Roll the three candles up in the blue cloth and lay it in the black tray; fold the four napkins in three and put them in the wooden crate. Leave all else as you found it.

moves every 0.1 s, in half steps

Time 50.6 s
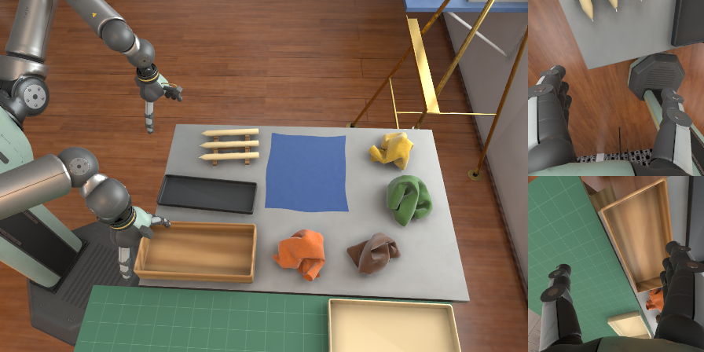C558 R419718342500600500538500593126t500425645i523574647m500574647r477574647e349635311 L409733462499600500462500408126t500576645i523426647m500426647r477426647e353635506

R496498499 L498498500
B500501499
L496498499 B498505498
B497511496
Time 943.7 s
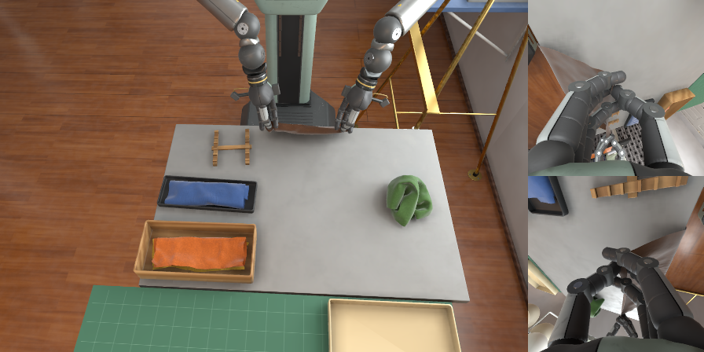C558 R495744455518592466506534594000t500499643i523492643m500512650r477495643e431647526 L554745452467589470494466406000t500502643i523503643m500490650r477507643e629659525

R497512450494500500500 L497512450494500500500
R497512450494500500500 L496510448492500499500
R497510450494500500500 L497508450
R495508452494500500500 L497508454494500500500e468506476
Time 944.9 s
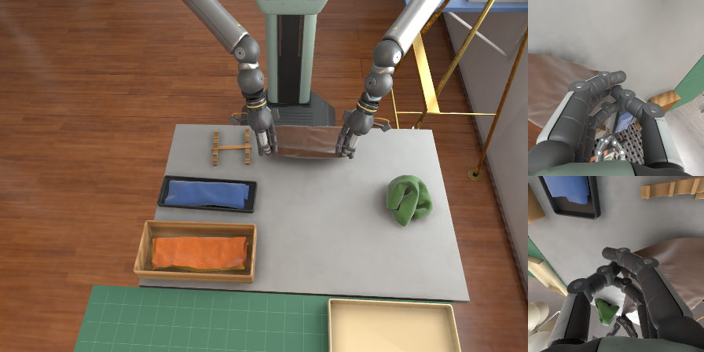C558 R494749434518589459506541591000t500499643i523492643m500512650r477495643e436657519 L553750431466587463494459409000t500502643i523503643m500490650r477507643e619663517

hold
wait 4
R498498500 L498498498
R498498498 L500500494
R498500496 L499500490
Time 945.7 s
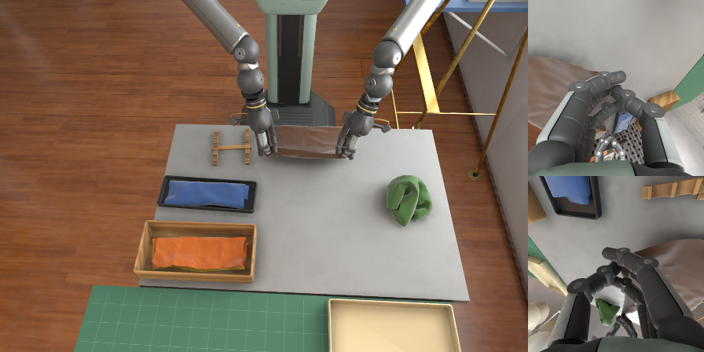C558 R494749433518589459506541591000t500499643i523492643m500512650r477495643e437657519 L553750430466587463494459409000t500502643i523503643m500490650r477507643e619663516

R498500496 L499498488
R498498496 L499498488
R498498496 L501498488
R498500498 L499498490
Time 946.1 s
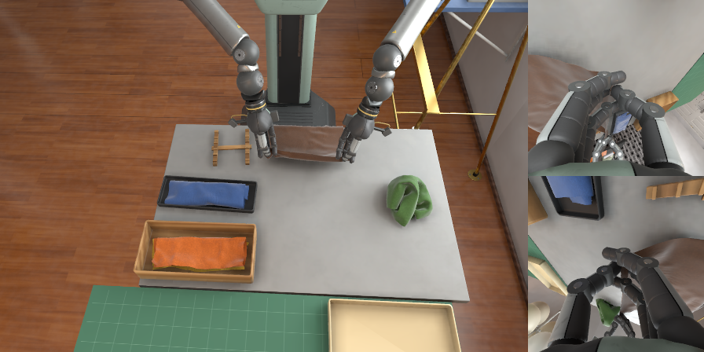C558 R493749431518589459506541591000t500499643i523492643m500512650r477495643e437658518 L553750427466587463494459409000t500502643i523503643m500490650r477507643e617664515

R498500500 L499498492
hold
hold
hold
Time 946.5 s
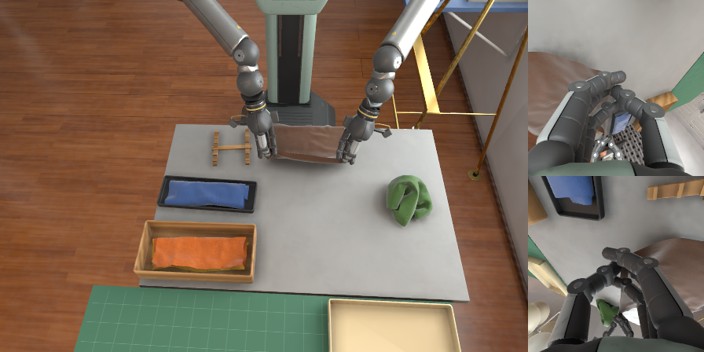C558 R493749431518589459506541591000t500499643i523492643m500512650r477495643e437658518 L553750426466587463494459409000t500502643i523503643m500490650r477507643e616664514

L500498502500498500500
hold
hold
R498502506498500500500 L500502506
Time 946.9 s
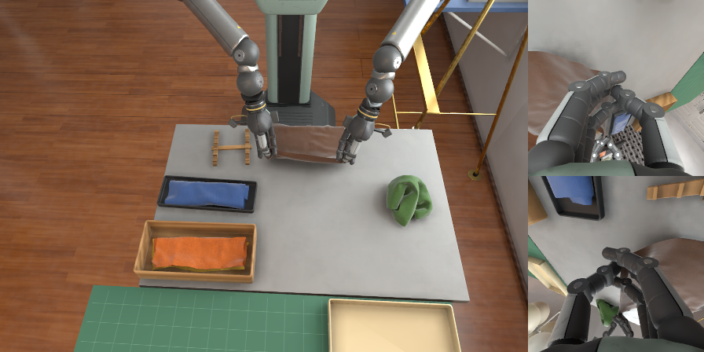C558 R493749431518589459506541591000t500499643i523492643m500512650r477495643e437658518 L553750426466587463495459409000t500502643i523503643m500490650r477507643e616664514

R501506510496500500500 L501506512496500498500
R501512516494500500500 L501510518494500498500
R499516520492500501500 L502514522492500501500
R500518524490500501500 L502518526492500501500
